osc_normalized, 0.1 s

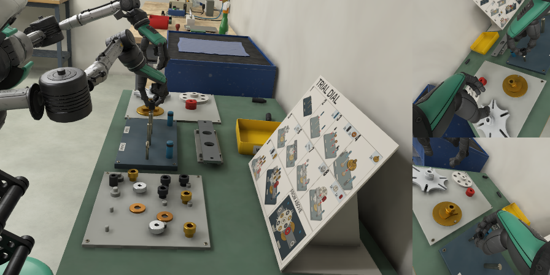R 546 170 77, 0 4 -100, 89 45 2, 10, tips 15 35 124, 24 60 125, 6 62 124, -10 43 56, -22 42 51. L 543 385 138, 0 0 -100, -89 45 0, 35, tips 15 -21 124, 23 -72 125, 6 -72 125, -10 -40 66, -22 -39 60. Base. Camera 576 -1062 505, 11 91 -40, 99 -8 9

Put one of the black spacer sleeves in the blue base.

[0.003, 0.001, -0.061, 0.000, 0.000, 0.000, 1.00, 0.000, 0.000, 0.000, 0.000, 0.000, 0.000, 0.000, 0.000, 0.000, 0.000, 0.000, 0.000, 0.000, 0.000, 0.000, 0.000, 0.000, 0.000, 0.000, 0.000, 0.000, 0.26, 0.000, 0.000, 0.000, 0.000, 0.000, 0.000, 0.000, 0.000, 0.000, 0.000, 0.000, 0.000, 0.000, 0.000, 0.000, 0.000, 0.000, 0.000]
